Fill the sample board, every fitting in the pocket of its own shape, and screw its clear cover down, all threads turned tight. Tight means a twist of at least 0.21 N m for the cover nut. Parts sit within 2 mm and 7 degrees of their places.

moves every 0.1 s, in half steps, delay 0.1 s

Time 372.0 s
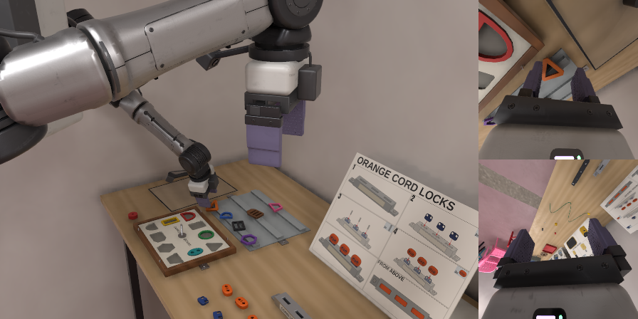C524 R511561388500600500537500593094e440533350 L473688586516593534532462587051e407597599

hold
hold
hold
L499502498
hold
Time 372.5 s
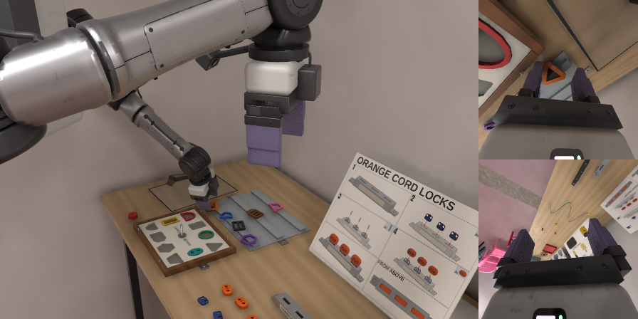C524 R511561387500600500537500593094e440533350 L474690586517592534532462587051e407598598

L500500500
hold
hold
L500508500
L500518500
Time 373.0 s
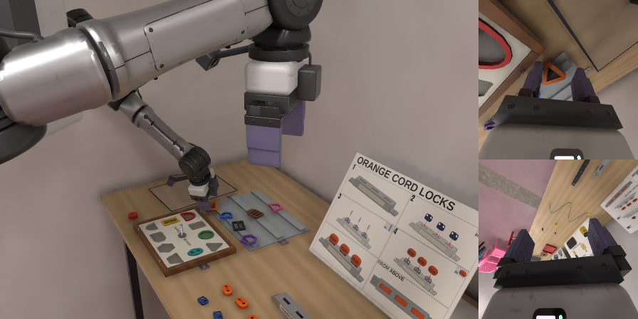C524 R511561387500600500537500593094e440533350 L473690586517592534532462587051e407598598

L500516500
L500508500
hold
L497504500
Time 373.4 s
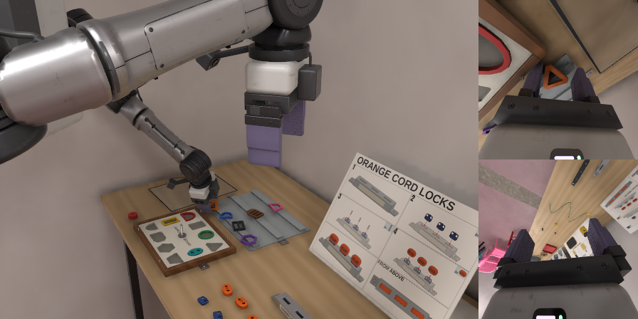C524 R511560387500600500537500593094e440533350 L474693586517592534532462587051e407600597

L497502500500500500487
hold
hold
L497502500
hold
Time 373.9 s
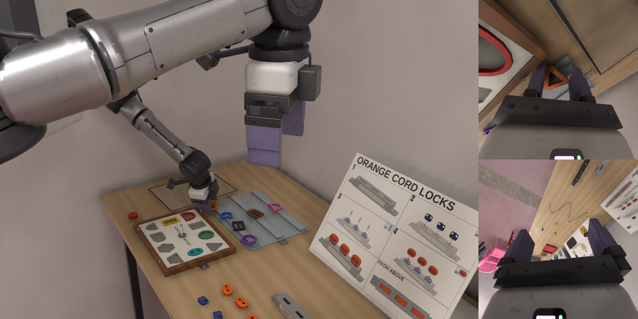C524 R511561387500600500537500593094e440533350 L473693586516592534532462587042e407600597

hold
L500500500499500498496
hold
L500500500500500500500
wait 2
L500492500
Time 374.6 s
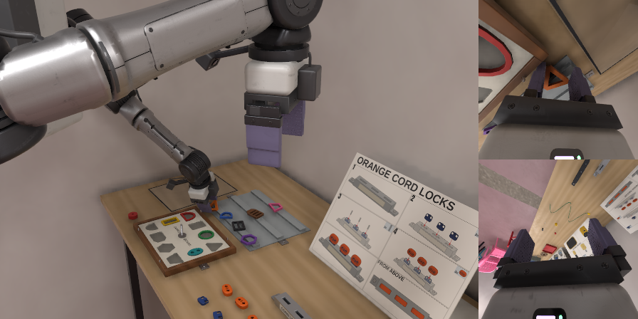C524 R511561387500600500537500593094e440533350 L473693586517593534532462587041e406600597

L500484500
L501476502
L500470497500498500500
L500470476496484505500
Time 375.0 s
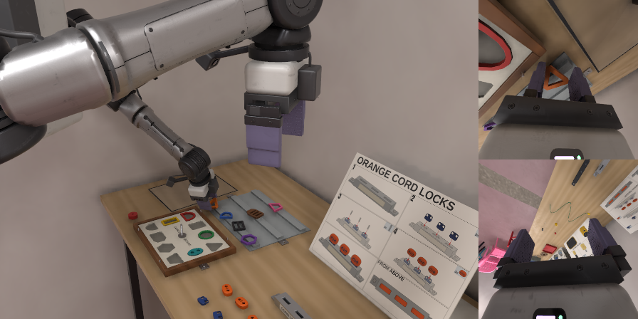C524 R511561387500600500537500593094e440533350 L473690586517593534532462587041e406598598

L500476448493464510500
L502486417486444515500
L503496397481432518500
L503500390478426518500
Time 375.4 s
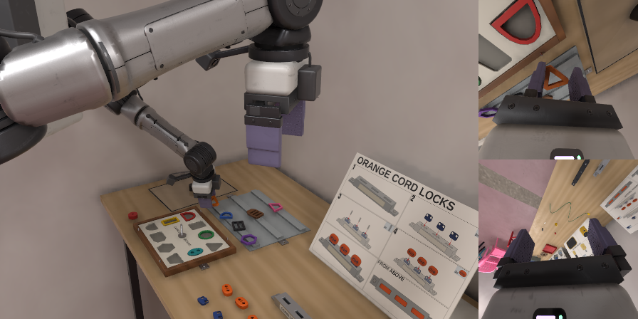C524 R511561388500600500537500593094e440533350 L473685576503595531511469594041e407603595

L503502387476424515500
L505502386475424510500
L507500385473424507500
L510500387472424503500
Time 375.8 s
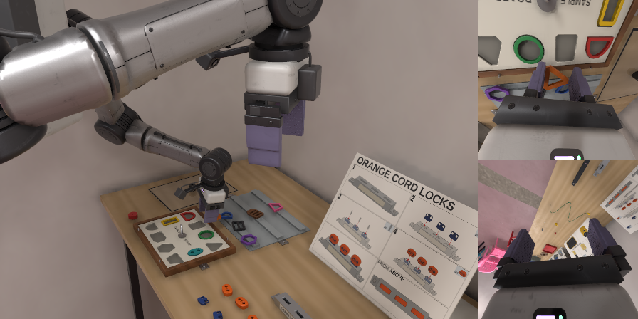C524 R511561388500600500537500593094e440533350 L474685552480598509460484590041e409621578

L511504394474426499500
L509514415480440497500
L505520442486460498500
L503518473493480497500
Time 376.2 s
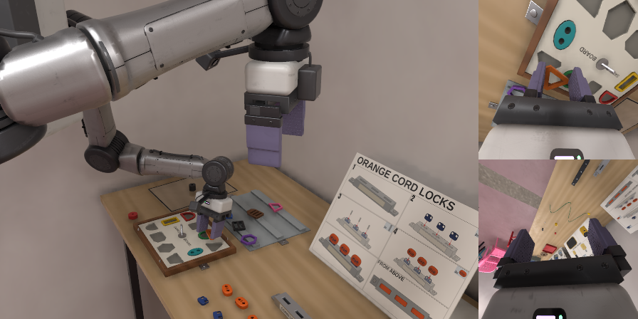C524 R511560387500600500537500593094e440533350 L476686530483597481420498560041e405632558

L503512493
L501508502
hold
L500502500500500500500
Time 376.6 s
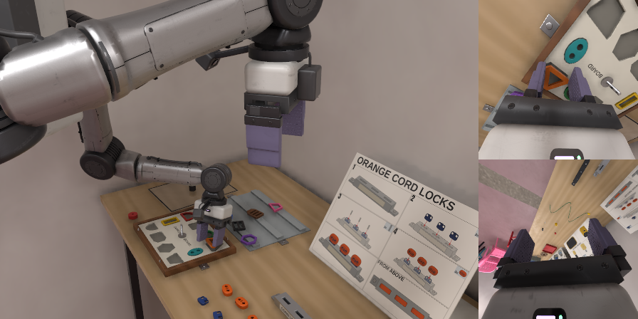C524 R511561387500600500537500593094e440533350 L477689526486596476415500552041e404634554

hold
hold
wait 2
L500506500
L499510498
